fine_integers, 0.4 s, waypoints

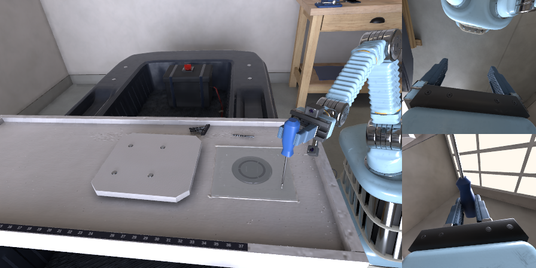R 449 -642 950, 76 -62 19, 63 78 0, 28. L 311 -31 962, 0 0 -100, 0 100 0, 94. Camera 925 -758 1298, -80 -14 -59, -13 99 -7
44851,-64200,94984,4653,13188,-5678,2842,31052,-3075,96156,-11,-31405,-14,9400

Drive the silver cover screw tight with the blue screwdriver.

44942,-64359,94229,7066,12622,-8606,0,31091,-3091,96150,-11,-31407,-7,9400
